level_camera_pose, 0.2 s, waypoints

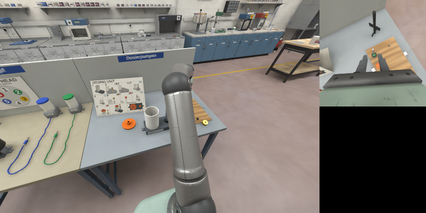R 181 486 783, 5 85 53, 99 0 -10, 32. Base. Head -17 41. Camera 1570, 0 66 75, 100 0 0
R545622446505585553599500490032 B500500500 E500500

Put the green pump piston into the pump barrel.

R546624448505584554600500490032 B501500500
